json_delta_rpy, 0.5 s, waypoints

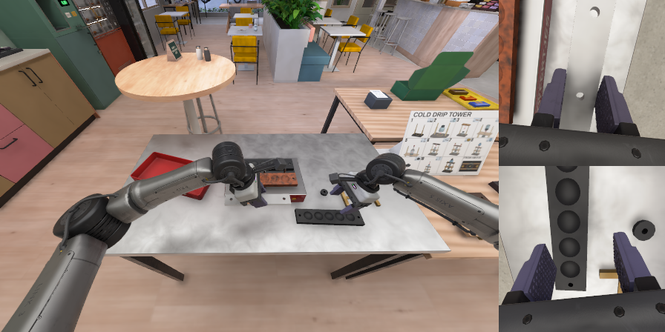R 520 -313 86, -4 30 -95, 99 15 0, 62. L 495 -31 157, 1 -45 -89, -100 -1 -1, 33. Base. Head 0 49. Camera 238 0 591, 66 0 -75, 0 -100 0

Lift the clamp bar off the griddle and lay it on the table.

{"right": {"position": {"x": -24.1, "y": -3.2, "z": 0.5}, "rotation": {"roll": 5.4, "pitch": 1.0, "yaw": -10.6}}, "left": {"position": {"x": -24.7, "y": 5.4, "z": -106.7}, "rotation": {"roll": 0.0, "pitch": 0.4, "yaw": -0.1}, "grip": 0.00}}
